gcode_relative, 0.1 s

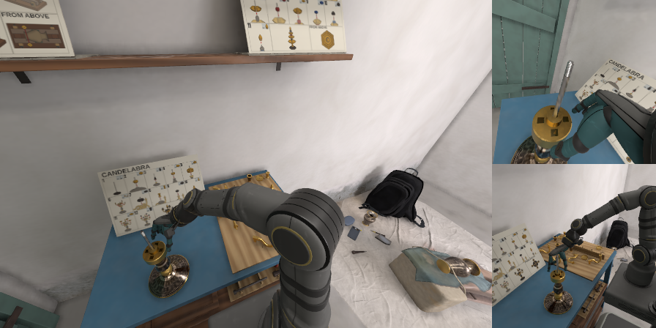R 386 287 192, -25 36 -90, 78 63 3, 45, tips 13 -2 105, 13 74 108, 5 38 53. Base. Camera 21 128 708, 76 -29 -59, -36 -93 0

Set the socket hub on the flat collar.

G91 G1 X10.7 Y-17.0 Z-3.4 A-1.3 B-0.7 C-2.2 S46.5
M100 (thumb) 0.1 -3.6 -0.1
M100 (index) 0.0 4.2 -1.1
M100 (middle) 0.0 -0.5 3.4
